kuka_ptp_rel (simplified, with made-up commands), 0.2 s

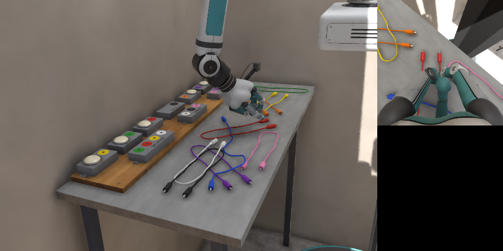R joints -19 60 111 -22 53 -41, 344 18 63, -51 -48 -72, 2 83 -56, 24, tips 0 21 113, -5 5 129, 10 13 146, 15 -15 87, -16 -5 146. Torso joints 884. Base. Camera 78 1074 473, 41 -83 -38, -91 -42 -5

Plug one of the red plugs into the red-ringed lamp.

PTP_REL {A1 -0.07, A2 -0.17, A3 0.47, A4 -0.58, A5 -0.70, A6 0.25}
GRIP(27.4)
